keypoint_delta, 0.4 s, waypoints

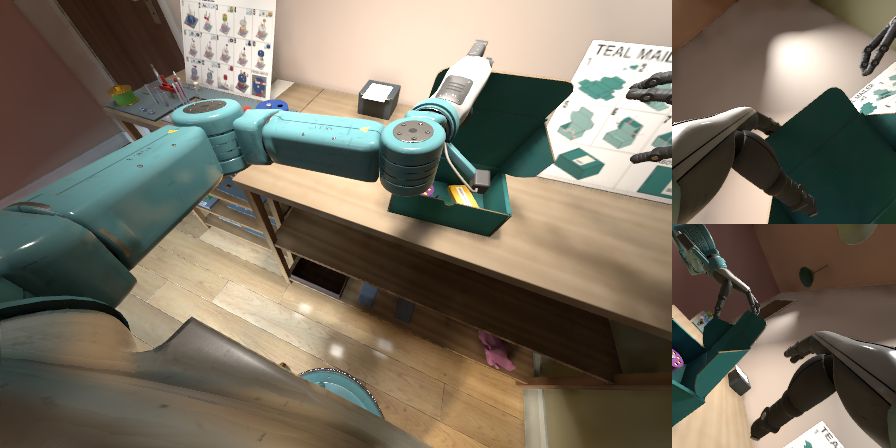R 489 200 337, -40 62 68, -55 -75 37, 96, tips 15 -12 123, 21 106 124, 4 106 125. L 217 189 391, 45 56 69, -29 83 -48, 96, tips 15 12 123, 21 -107 123, 4 -106 125. Base. Camera 1230, 0 81 58, 100 0 0

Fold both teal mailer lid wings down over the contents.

R500501501501500499501500500t500500500i500499500m500500500 L489538457483514479496530496t500500500i500502501m500500500 B500500500
